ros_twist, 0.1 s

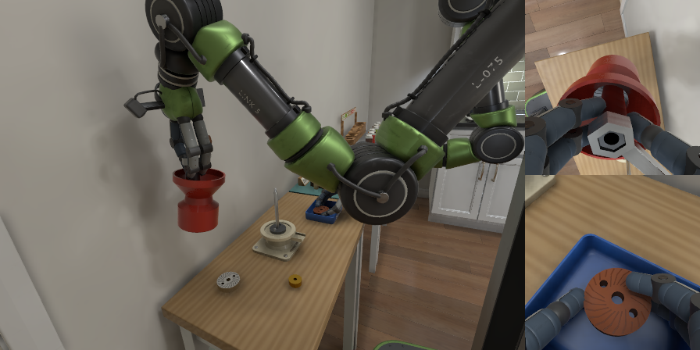R 428 -155 24, 68 19 -71, 38 -92 12, 41, tips 0 -30 145, 12 19 144, -12 36 147. L 595 300 327, 0 0 -100, 87 -49 0, 14, tips 0 17 144, 12 -14 146, -12 -13 146. Camera 314 666 462, 35 -87 -34, -94 -34 -8

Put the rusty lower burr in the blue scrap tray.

right_twist: {linear: {x: 0.001, y: -0.001, z: -0.005}, angular: {x: 0.00, y: 0.00, z: 0.04}}
right_gripper: {position: 0.026}
right_thumb: {thumb_x: 0.000, thumb_y: -0.042, thumb_z: 0.006}
right_index: {index_x: 0.000, index_y: 0.000, index_z: 0.000}
right_middle: {middle_x: 0.000, middle_y: 0.074, middle_z: 0.015}
left_twist: {linear: {x: 0.000, y: 0.000, z: 0.000}, angular: {x: 0.00, y: 0.00, z: 0.00}}
left_gripper: {position: 0.000}
left_thumb: {thumb_x: 0.000, thumb_y: 0.000, thumb_z: 0.000}
left_index: {index_x: 0.000, index_y: 0.000, index_z: 0.000}
left_middle: {middle_x: 0.000, middle_y: 0.000, middle_z: 0.000}
